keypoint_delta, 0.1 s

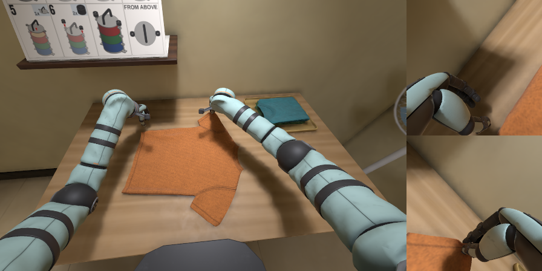R 51 504 559, -2 99 17, -9 -17 98, 0, tips 14 33 105, 18 41 105, 4 40 106. L -247 494 473, 0 100 -1, -1 -1 -100, 26, tips 13 -20 104, 18 -59 105, 4 -59 105. Base. Head -5 42. Camera 1333, 1 78 63, 100 -1 0

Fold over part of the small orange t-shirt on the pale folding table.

R500500500t500512496i499494497m500495497 L500500504500500496501500505t500500500i500500500m500500500 B500500500
